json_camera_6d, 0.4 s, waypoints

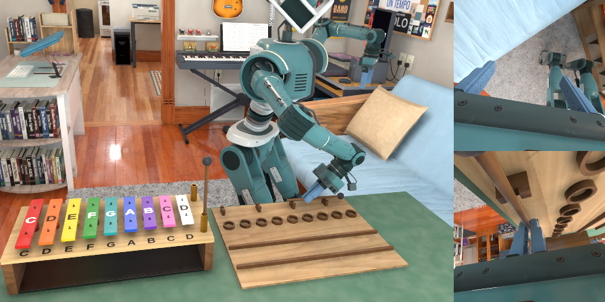R 269 157 1312, -70 70 13, 24 40 -88, 7. L 631 -308 1779, -6 91 41, -51 33 -80, 110. Base. Camera 704, 6 -91 -41
{"right": {"position": [0.269, 0.157, 1.312], "rotation": [0.669, 0.593, 0.449, 0.240, 0.400, -0.885], "gripper": 0.007}, "left": {"position": [0.631, -0.308, 1.779], "rotation": [0.859, 0.257, -0.442, -0.508, 0.325, -0.798], "gripper": 0.110}, "base": [0.000, 0.000, 0.000]}

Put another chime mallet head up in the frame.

{"right": {"position": [0.255, 0.136, 1.275], "rotation": [0.723, 0.652, 0.228, 0.078, 0.251, -0.965], "gripper": 0.000}, "left": {"position": [0.631, -0.308, 1.780], "rotation": [0.859, 0.257, -0.442, -0.508, 0.325, -0.798], "gripper": 0.110}, "base": [0.000, 0.000, 0.000]}
